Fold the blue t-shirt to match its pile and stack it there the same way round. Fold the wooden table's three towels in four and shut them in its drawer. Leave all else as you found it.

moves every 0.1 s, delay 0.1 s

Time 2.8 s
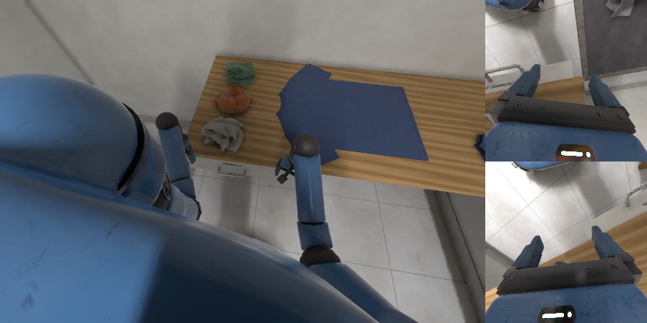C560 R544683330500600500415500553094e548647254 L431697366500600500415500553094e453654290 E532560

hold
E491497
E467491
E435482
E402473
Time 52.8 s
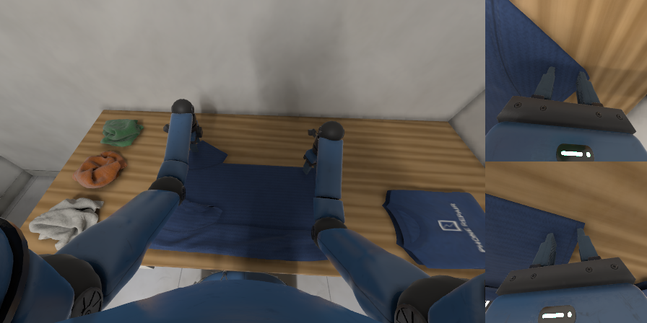C554 R570680365500600503593499537042e559645287 L445680398500600508506492599043e444630313 E503554

R498501503499510501500 L507501504497500500500
R498501503499509500505 L507501503497500500500
R498502503499508500500 L506501503498500500500
R499502503499507500500 L505501503498500500503
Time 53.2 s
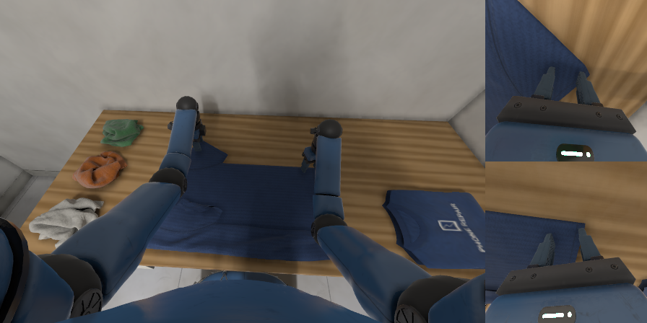C554 R569680366499600501597500523047e559644289 L448681399500600503506497600043e446626317 E503554

R499501502500506500500 L504501502
R499502501500505500500 L503502501499500500500
R499502501500503500503 L502502501499500500500
R500502501500502500500 L501501501499500500500
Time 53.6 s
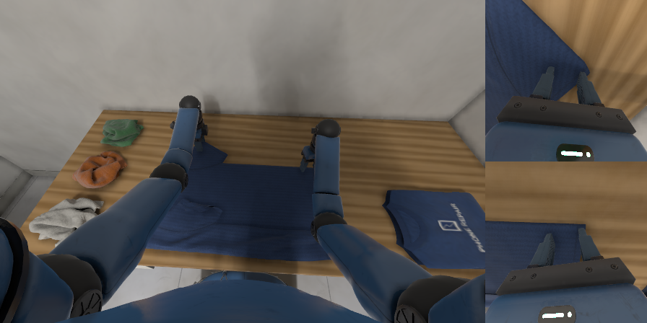C554 R569681367499600500599501514051e559644290 L449681400500600501506499600046e447623319 E503554

R500503500 L501503500
R500505499 L500505500
R500507499 L500507500
R500509500 L500508500
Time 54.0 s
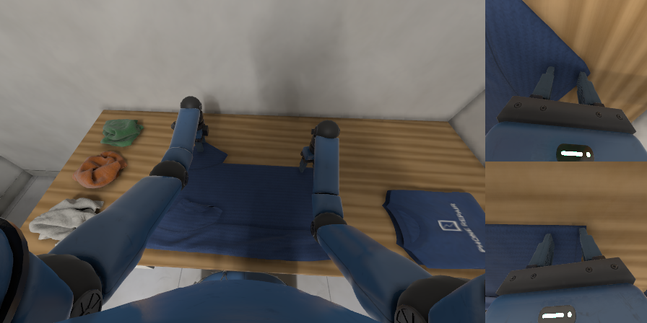C554 R569683367499600500599501513050e558644290 L449683400500600500506500600046e447621320 E503554

R500508500 L500508500
R500506500 L500506500
R500503500500500500497
R500502500500500500509
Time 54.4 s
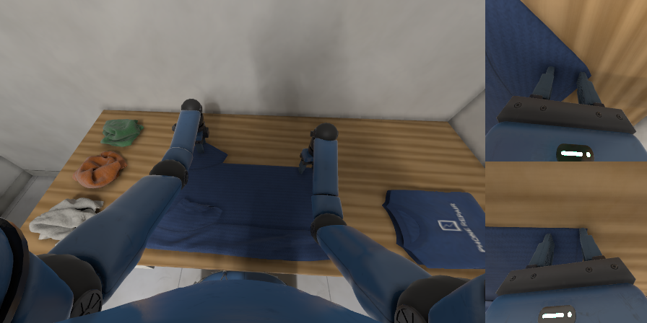C554 R569686367500600500599500513051e558644290 L450686401500600501506500600046e447621321 E503554

R500502500
hold
hold
hold
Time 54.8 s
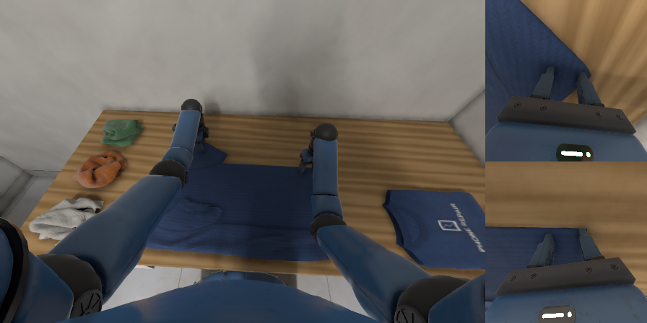C554 R569686367500600501599500513049e558644290 L450686401500600501506500600046e447621321 E503554

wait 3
R498502500499500500493 L500502499500500500494
R497502500499500500490 L500502497500500500490
R496502499500500501490 L499502496500500500490
R495501499 L499502496500500500490
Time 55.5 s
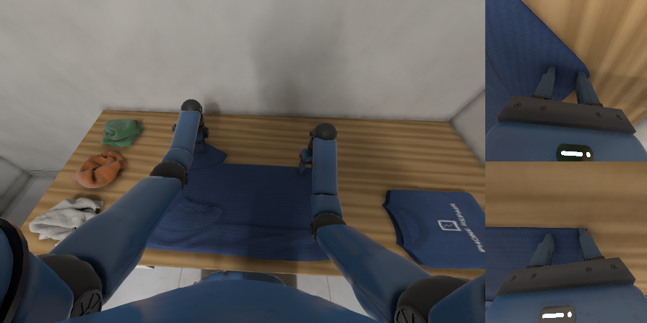C554 R568686367500600500599500513050e558644290 L450686400500600501506499600036e447622320 E503554

R495502499 L500503496499500500490
R496502500500500500490 L500503496499500500490
R496502500500500500490 L500502496500500500494
R495502500500500500490 L499502496500500500490
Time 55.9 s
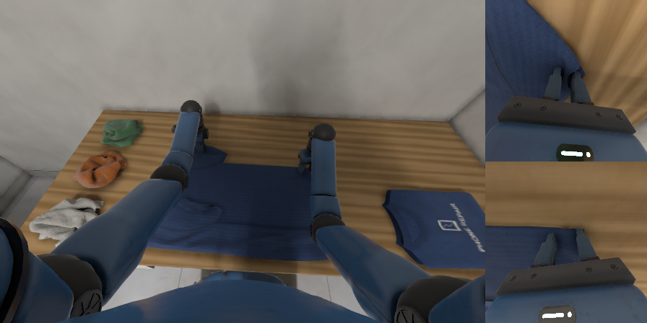C554 R567686367500600500599500513040e558644290 L449686399500600500506500600020e447624319 E503554

R495501499 L499503496
R495502499500500501490 L499503496500500500496
R496502499500500501490 L500502496
R496501500499500500490 L500503496499500500495
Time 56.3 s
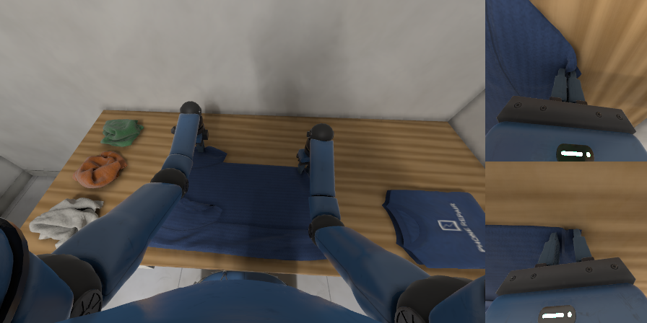C554 R565686367500600501599500513028e557645289 L449686397500600501506499600008e446626317 E503554

R495502500499500500490 L500503496
R495502500500500500490 L499502496
R497501499500500500490
hold
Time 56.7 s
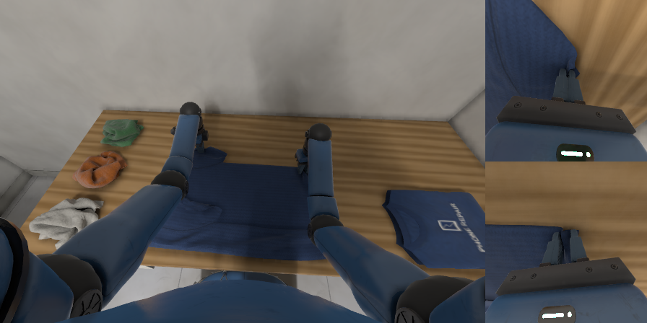C554 R564686367500600500599500513020e556645289 L449686396500600501506499600004e446627316 E503554

R499502500500500501500
hold
hold
R499502500500500500495
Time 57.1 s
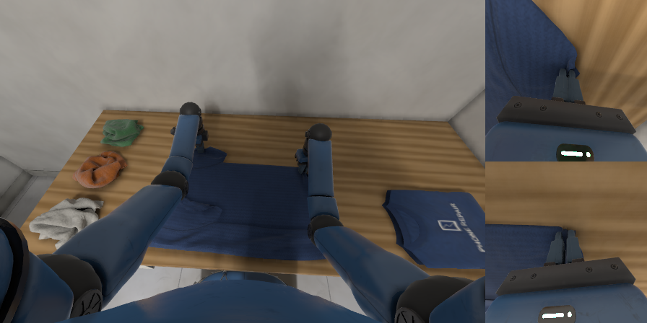C554 R563686367500600500599500513010e556645289 L449686396500600501506499600004e446627316 E503554

R499502500500500500495
R499502500500500500495
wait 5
R500502500500500500490
hold
hold
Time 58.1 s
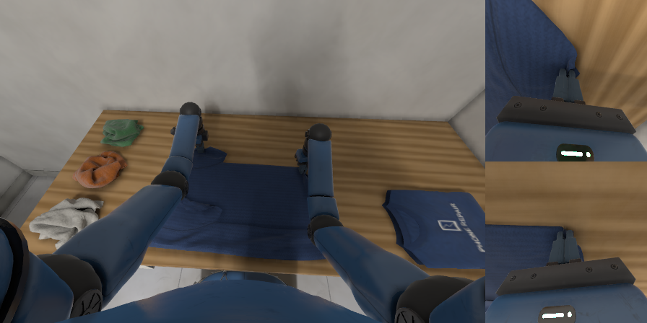C554 R563686367500600500599500512005e556645289 L449686396500600501506499600004e446627316 E503554

R499498499500496500500 L500496498501500501500
R499494499501492500500 L500489498503500500500
R499490498503489500500 L500481498506500500500
R500487497504487500500 L500475496507500500500
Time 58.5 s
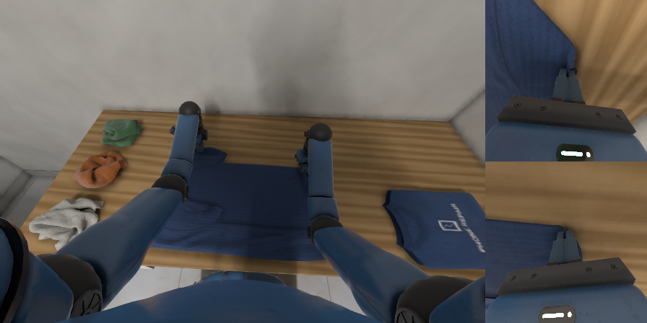C554 R563684366500600502598500520004e556645288 L449683395500600504506496600004e446629313 E503554

R500487496504484499500 L500474494507500500500
R499488496503483498500 L500476493507500499500
R499491496503483498500 L499480492506500499500
R499493497503483499500 L499482490506500500500
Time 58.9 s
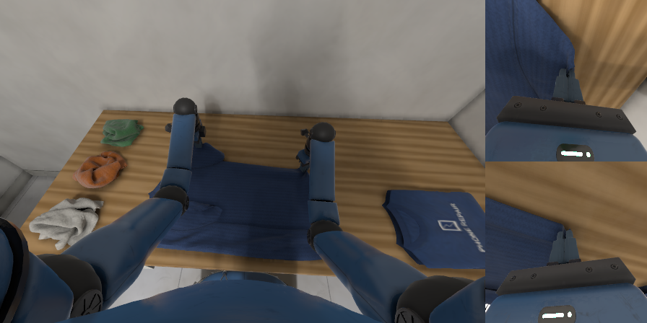C554 R563679365500600507590497543004e556646286 L449672393501599515506485599004e446635308 E503554

R499494496503482499500 L499483489506500500500
R500494496503482498500 L500484487505500500500
R500495495503482497500 L500485486505500499500
R499495495502483497500 L499487485505500499500
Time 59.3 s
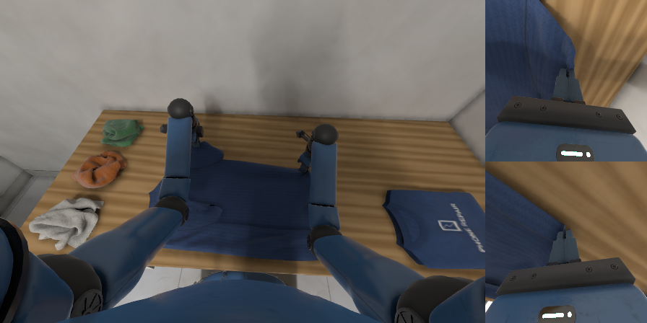C554 R563676363500599512576492565004e556648283 L449664388501597523506477597004e446640302 E503554

R499496495502483498500 L499489484506500500500
R499496495503483498500 L499491483506500500500
R499497493503482497500 L499491481506500500500
R499496492503482496500 L499491479506500500500
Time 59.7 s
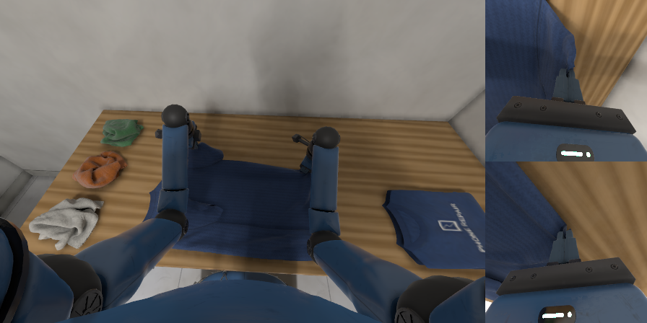C554 R562675361500599516556486582004e555650279 L448660380501595532506468595004e446645294 E503554

R499496492503483496500 L499492478506500499500
R499497492503483497500 L499492477507500499500
R499497492503483497500 L499493475507500500500
R500497491503483496500 L499494474506500500500
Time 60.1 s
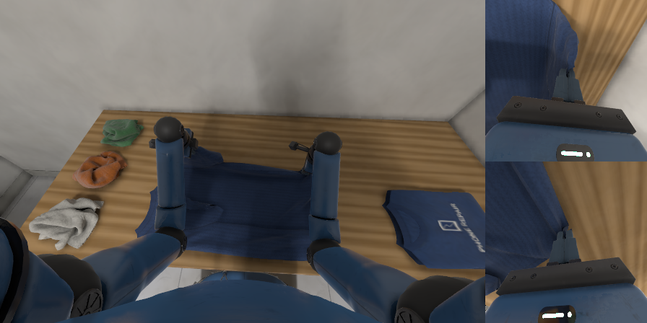C554 R562673357500598521531480593004e555652275 L448656370502591542506458591004e445650284 E503554

R500498490502483495500 L499496474505500500500
R499499490502483495500 L498497473504500500500
R499499490501483496500 L498500473503500500500
R499500490501483496500 L498503473503500499500
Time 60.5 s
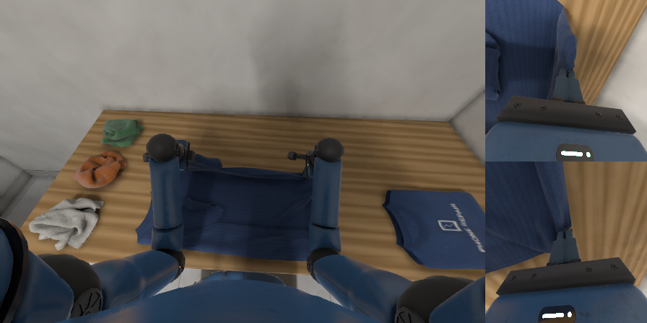C554 R561672353501597525505475597004e554654269 L447654358502588548506452587004e445655271 E503554

R499501490501482495500 L499506473
R499502489501482495500 L499509472502500500500
R499501489501482495500 L499512472502500500500
R499502489500483495500 L498513472502500500500
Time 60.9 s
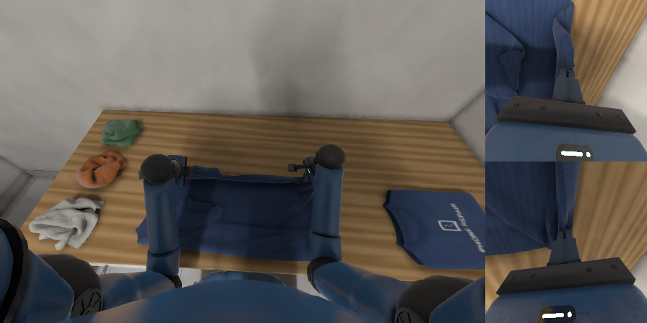C554 R561673349501596527477474594004e554655264 L447658346503586551505449586003e444658257 E503554

R499503489500484495500 L498514473
R499503489501485496500 L498515474
R500503489501486496500 L499517475
R500505488501486496500 L499519476
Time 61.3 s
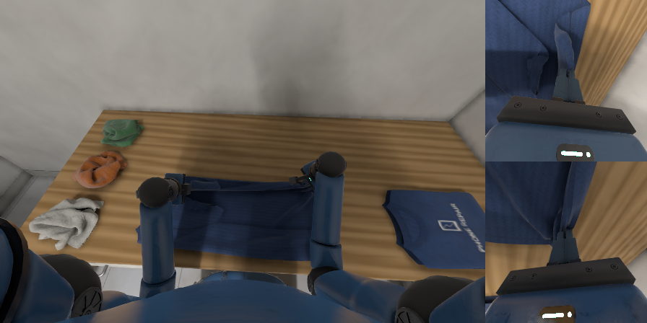C554 R560674344501596528453476585004e553656259 L446664334503585552505448585003e444658239 E503554

R499506488501487496500 L499520478
R499507489501489496500 L499522478
R500507491500491497500 L499522481
R500508491500492497500 L499521484
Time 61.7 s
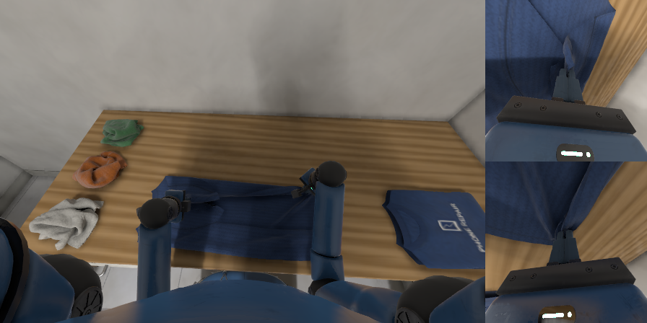C554 R560677339501596529437478575004e553658252 L445674325503585552505448585003e444655222 E503554

R500509494500494498500 L499517488
R500508496500496499500 L499513492
L500507496
hold
